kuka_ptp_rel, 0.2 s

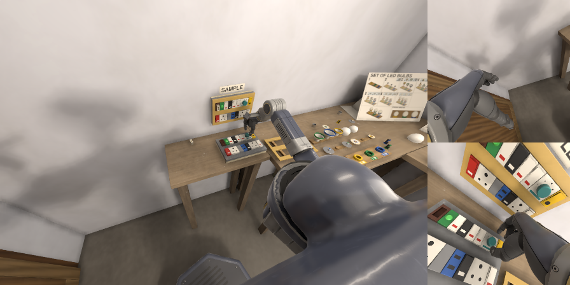R joints 81 59 -61 79 53 -71 -2, 490 -546 79, 0 0 -100, 96 -27 0, 21, tips 15 21 125, 15 72 126, 7 43 73, -10 40 63, -22 39 57. L joints 83 93 -46 114 92 -97 32, 389 321 315, 0 0 -100, -100 0 0, 96, tips 15 12 123, 21 -106 124, 4 -106 125, -13 -107 122, -28 -104 102. Torso joints 522. Base. Head -35 45. Camera 100 -47 586, 59 -40 -70, -57 -82 0

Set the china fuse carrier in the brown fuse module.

R: GRIP(21.7)
R: SET_middle({middle_x 0.0, middle_y -0.4, middle_z 1.3})
R: SET_ring({ring_x 0.0, ring_y 0.0, ring_z 1.2})
R: SET_little({little_x -0.3, little_y -0.1, little_z 1.5})
